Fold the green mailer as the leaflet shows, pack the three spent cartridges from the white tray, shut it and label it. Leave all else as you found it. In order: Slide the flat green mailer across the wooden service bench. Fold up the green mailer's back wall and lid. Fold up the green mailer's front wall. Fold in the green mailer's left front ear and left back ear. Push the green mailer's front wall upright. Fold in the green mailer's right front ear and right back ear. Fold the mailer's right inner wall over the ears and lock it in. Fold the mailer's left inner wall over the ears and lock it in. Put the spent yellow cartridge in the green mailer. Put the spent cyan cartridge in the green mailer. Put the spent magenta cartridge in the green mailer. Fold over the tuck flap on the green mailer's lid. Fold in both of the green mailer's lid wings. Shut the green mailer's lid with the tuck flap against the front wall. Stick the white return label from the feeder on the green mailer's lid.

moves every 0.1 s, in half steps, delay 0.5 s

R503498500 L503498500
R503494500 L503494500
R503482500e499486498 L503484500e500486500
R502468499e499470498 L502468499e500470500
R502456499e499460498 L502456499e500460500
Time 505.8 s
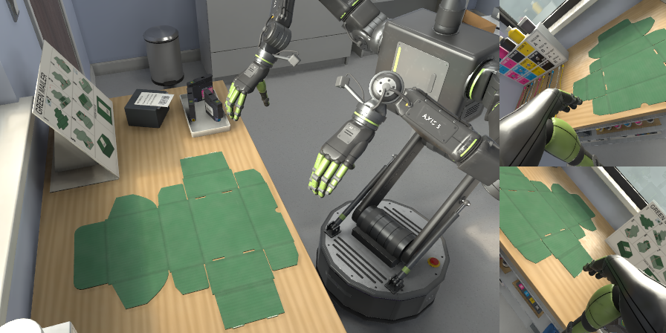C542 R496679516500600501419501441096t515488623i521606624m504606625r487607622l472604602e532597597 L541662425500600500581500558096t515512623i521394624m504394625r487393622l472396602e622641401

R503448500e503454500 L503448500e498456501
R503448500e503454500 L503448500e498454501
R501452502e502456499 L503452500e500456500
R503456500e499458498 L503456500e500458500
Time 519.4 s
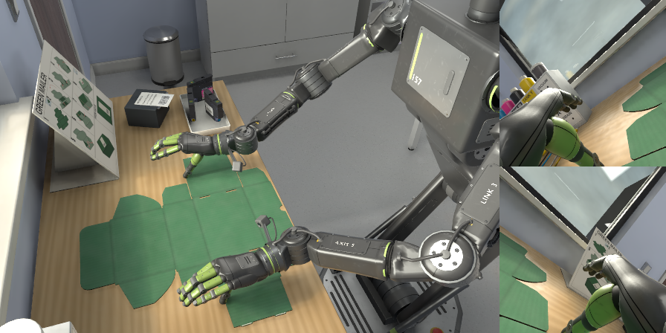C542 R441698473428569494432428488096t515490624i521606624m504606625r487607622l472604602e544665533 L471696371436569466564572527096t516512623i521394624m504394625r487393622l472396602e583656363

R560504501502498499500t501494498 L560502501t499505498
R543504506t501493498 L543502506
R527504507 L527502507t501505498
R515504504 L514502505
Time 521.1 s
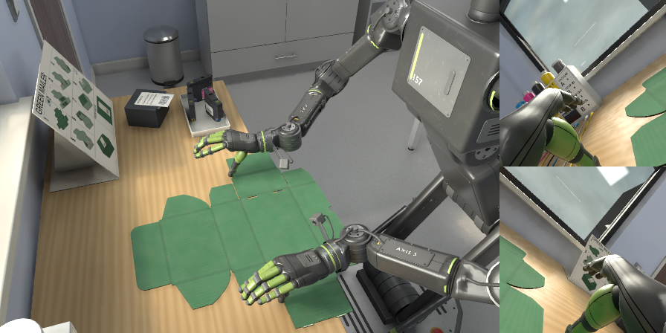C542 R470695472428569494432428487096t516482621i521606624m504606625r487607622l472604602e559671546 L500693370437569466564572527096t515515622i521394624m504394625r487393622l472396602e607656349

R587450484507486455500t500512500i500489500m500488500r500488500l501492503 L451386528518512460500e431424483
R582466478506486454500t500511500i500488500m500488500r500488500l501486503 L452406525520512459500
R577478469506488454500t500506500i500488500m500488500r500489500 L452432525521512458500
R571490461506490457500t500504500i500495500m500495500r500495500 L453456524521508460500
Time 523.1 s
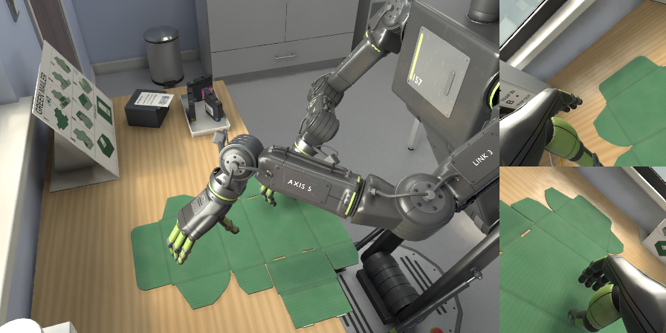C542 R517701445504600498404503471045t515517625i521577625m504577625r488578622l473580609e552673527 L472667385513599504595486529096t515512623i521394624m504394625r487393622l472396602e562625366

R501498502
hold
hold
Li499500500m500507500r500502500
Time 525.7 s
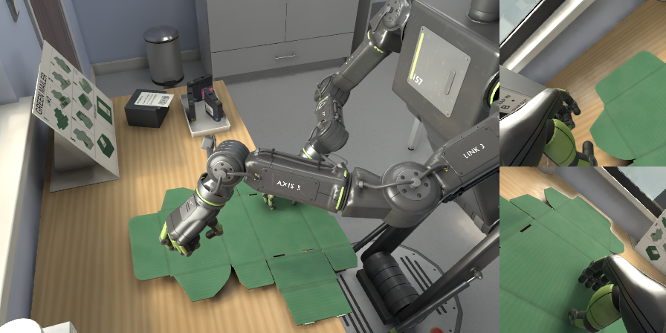C542 R517706445486599492405484471045t515517624i521577625m504576625r488578622l473580609e558676531 L466670385513599504595486529028t516482608i516423608m506457574r490460566l479461559e558624372

R500518503496500515500 Lt500501500i500499500m500500501r500500501l500500501
R498518501499500506500 Lt500501500i500498500
Rm501504502 Lr500500501
hold
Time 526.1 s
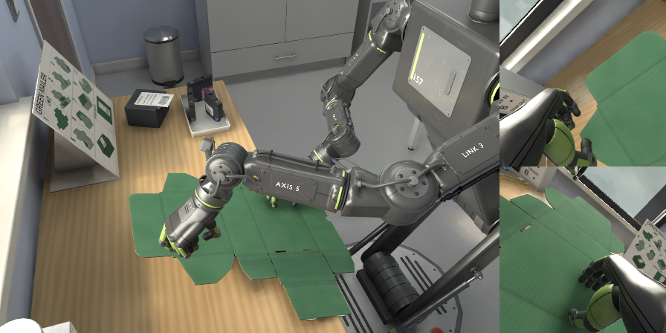C542 R518706445468594486410465473045t515516624i521577625m504576624r488578622l473580609e563677535 L466671385513599504595486529023t516480606i517427607m506456574r490460565l478461559e557624373

L499498498
hold
L498500497
hold
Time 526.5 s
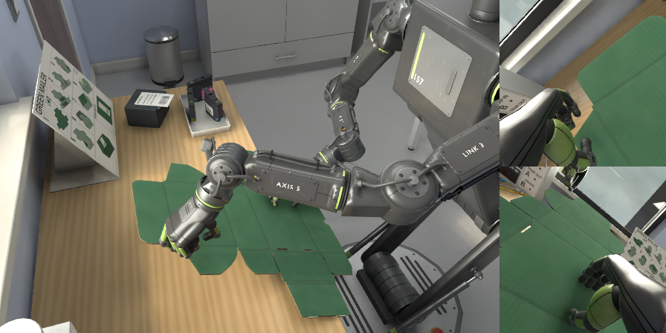C542 R519706445459590483414456474045t515517624i521577625m504576625r488578622l473580609e566677537 L466671385513599504595486529024t516480606i517426607m506457574r490460566l478461560e557624373

Rm500504501
hold
Rm501505501
Rm501505502
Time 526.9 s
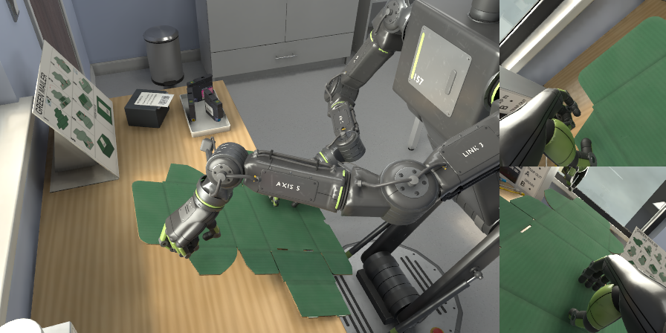C542 R519706445459590483414456474044t515517624i521577625m504576625r488578622l473580609e566678537 L466671385513599504595486529024t516480606i517426607m506456574r490460566l478461560e557624373

L497508500
L493526497
L490542497499498498500
L488544497500498497500
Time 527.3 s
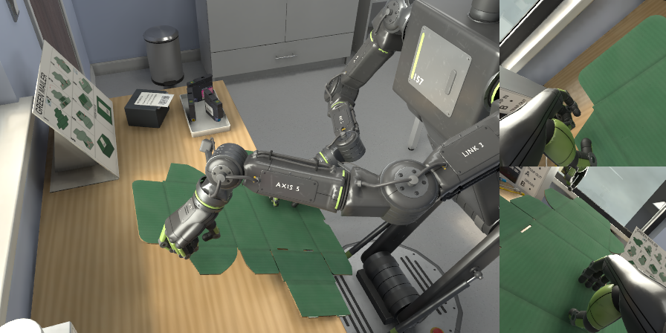C542 R519706445459590483414456474044t515517624i521577625m504576625r488578622l473580609e566678537 L466671385513599504595486529024t516480606i517426607m506456574r490460566l478461560e557624373

Rt501499500 L490538497500500497500
L500530500
Rt501498501 L512520503
L526514506
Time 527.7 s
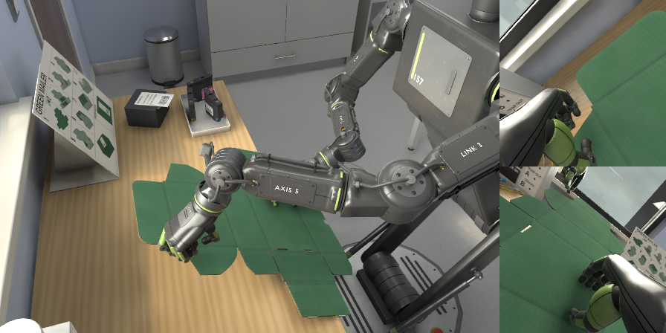C542 R519706445459590483414456474044t515517624i521577625m504577625r488578622l473580609e566678537 L465675384513599504595486529024t516480606i517426607m506456574r490460566l478461560e557625375

L529508506e522512462
Rm500505502 L517504503
Li500501500
Rm500506502
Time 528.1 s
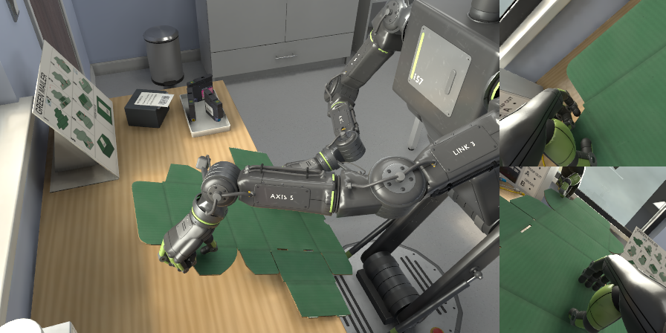C542 R519706446460590483414456474044t515517624i521577625m504577625r488578622l473580609e566678537 L465683385515599504594485530024t516480606i517426607m506456574r490460566l478461560e556629378

Lm500500499
R491516501502500496500t501504500i500495500m500497501r500495500l500495500 L502500503i500502500
R487514499506500484500m500496500 L509498506501500502500
R483514497509500474500t500505500i500495500m500495500r500495500l500495500 L515498507501502504500
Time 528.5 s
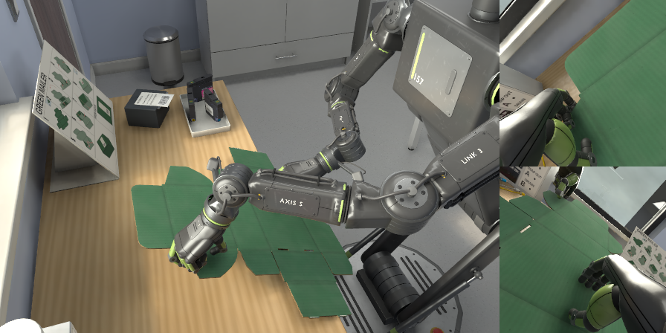C542 R519706445460590483414456474044t515517625i521577625m504576625r488578622l473580609e566677537 L468684385514599504594485530025t516480606i516425608m506456575r490460566l478461560e559630373

R482514498511502470500i500496500r500495500l500495500 L516496508499502506500i500503499m500501500
R483514497511502470500i500496500m500497501r500494500l500495500 L518494512499502506500i500504499
R484516499509500471500t501503499i500497500m500497501r500495500l500495500e469490481 L521490512499502506500i501505498
R487516499509500474500i500497500m500497501r500494500l500495500 L524484512499502506500i501506498
R487518499509500474500i500498500m500497501r500494500l500495500 L525478514499502506500i501507497
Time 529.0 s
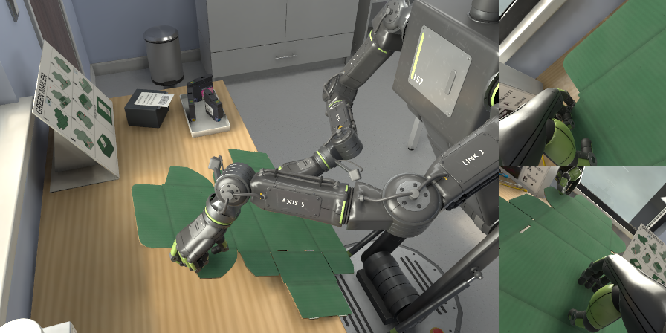C542 R518705445467593485411464472043t514515625i521572625m504574624r488573622l473575609e565677536 L470684386513599504594486530025t516480606i516424608m506456574r490460566l478461560e560630372

R490516500507500475500t501504500i500498501m500497501r500494500l500495500 L528474515497500507500i501508497
R493516500506500481500i500499501m500498501r500494500l500495500 L531470515497500507500i501508497
R496516501505500489500i500499501m500498501r500495500l500495500 L533466515i501508497
R497514502502500499500i500499501m500498502l500495500 L542460517500502503500m500499501
